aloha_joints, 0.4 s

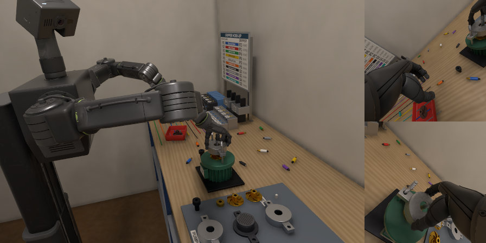R joints 96 17 -113 95 54 -64 92, 563 -3 149, -1 0 -100, 100 1 -1, 68, tips 12 -2 105, 20 79 105, 5 80 105, -8 35 47, -18 36 43. L joints 106 78 -106 133 60 -68 62, 452 273 239, 0 0 -100, -100 0 0, 32, tips 12 -17 104, 20 -61 105, 5 -62 105, -8 -34 56, -18 -33 50. Torso joints 831. Base. Camera 285 -818 604, 17 91 -37, 97 -22 -9
[1.854, 1.362, -1.853, 2.326, 1.046, -1.180, 1.086, 0.39, 0.012, -0.017, 0.104, 0.020, -0.061, 0.105, 0.005, -0.062, 0.105, -0.008, -0.034, 0.056, -0.018, -0.033, 0.050, 1.680, 0.296, -1.974, 1.663, 0.946, -1.123, 1.612, 0.85, 0.012, -0.002, 0.105, 0.020, 0.079, 0.105, 0.005, 0.080, 0.105, -0.008, 0.035, 0.047, -0.018, 0.036, 0.043, 0.831, 0.000, 0.000, 0.000]

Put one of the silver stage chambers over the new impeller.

[1.852, 1.363, -1.854, 2.327, 1.043, -1.178, 1.088, 0.39, 0.013, -0.017, 0.104, 0.020, -0.061, 0.105, 0.005, -0.062, 0.105, -0.008, -0.034, 0.056, -0.018, -0.033, 0.049, 1.619, 0.283, -1.998, 1.633, 0.878, -1.095, 1.645, 0.67, 0.014, 0.026, 0.104, 0.020, 0.062, 0.105, 0.005, 0.067, 0.104, -0.009, 0.036, 0.047, -0.018, 0.036, 0.043, 0.833, 0.000, 0.000, 0.000]
